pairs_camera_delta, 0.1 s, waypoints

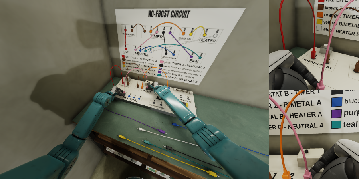R 107 -12 730, -56 22 80, 57 -59 57, 0, tips 17 38 124, 17 59 126, 6 45 63. L -84 31 680, 64 28 72, 42 66 -63, 0, tips 17 -38 124, 16 -59 126, 7 -44 63. Base. Camera 524, 0 -75 -66

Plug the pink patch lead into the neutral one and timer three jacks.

R: position x=+0 y=+1 z=+1 rotation rx=-0.2 ry=+0.0 rz=-0.1 grip=+1 thumb thumb_x=+0 thumb_y=-2 thumb_z=+0 index index_x=-1 index_y=+1 index_z=+0 middle middle_x=+0 middle_y=+0 middle_z=+0 | L: position x=+1 y=+1 z=+1 rotation rx=-0.2 ry=+0.0 rz=+0.0 grip=+1 thumb thumb_x=+1 thumb_y=+2 thumb_z=+0 index index_x=+0 index_y=+0 index_z=+0 middle middle_x=+0 middle_y=+0 middle_z=+0 | base forward=+0 left=+0 turn_left=+0.0
